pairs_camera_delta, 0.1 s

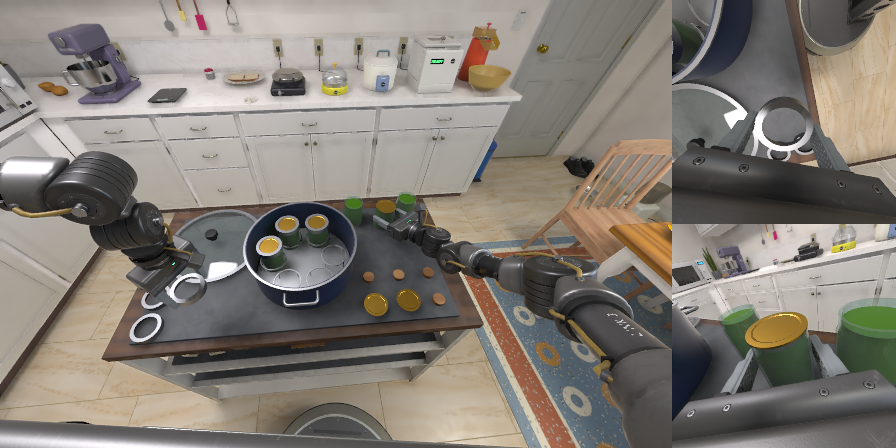R 172 -35 868, -59 -43 68, 79 -44 41, 69. L -337 144 554, 0 68 74, -42 67 -61, 72. Camera 684, 0 -68 -73

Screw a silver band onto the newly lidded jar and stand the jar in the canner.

R: position x=+0 y=-1 z=-4 grip=-10 | L: position x=+0 y=+0 z=+0 rotation rx=+0.0 ry=-4.1 rz=-4.4 grip=-10
